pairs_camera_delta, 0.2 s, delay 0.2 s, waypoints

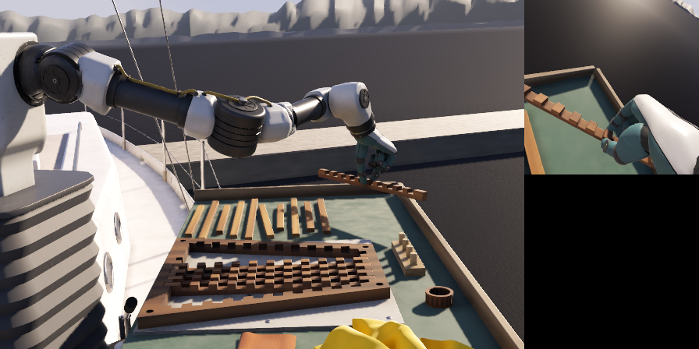R 251 10 1580, -10 95 30, 84 -8 54, 4, tips 15 34 124, 16 60 125, 7 45 63, -10 43 55, -22 42 51. Base. Camera 448, -5 -98 -21

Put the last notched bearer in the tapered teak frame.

position x=-49 y=+0 z=+9 rotation rx=-4.4 ry=-27.3 rz=-3.3 grip=-4 thumb thumb_x=+1 thumb_y=+9 thumb_z=-3 index index_x=+1 index_y=-9 index_z=-3 middle middle_x=+0 middle_y=+0 middle_z=+0 ring ring_x=+0 ring_y=+0 ring_z=+0 little little_x=+0 little_y=+0 little_z=+0 | base forward=+0 left=+0 turn_left=+0.0
